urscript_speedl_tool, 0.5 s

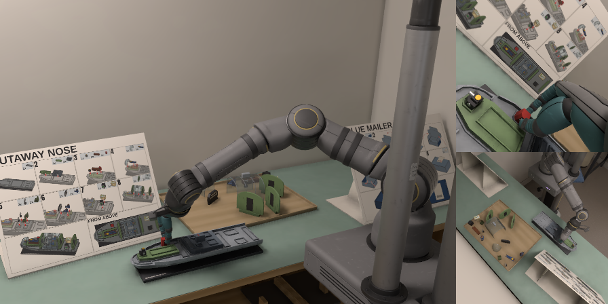R -147 651 1132, -1 100 2, -43 -2 90, 4, tips 13 27 105, 13 50 106, 6 38 53. Base. Camera 710, 1 34 94, 100 -2 0

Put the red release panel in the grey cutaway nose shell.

speedl(in_tool([0.000, 0.000, 0.000, 0.00, 0.00, 0.00]), a=5)
rq_move(214)
set_thumb([0.000, -0.020, 0.003])
set_index([-0.002, 0.022, 0.002])
set_middle([0.000, -0.001, 0.006])
set_base([0.000, 0.000, 0.000])
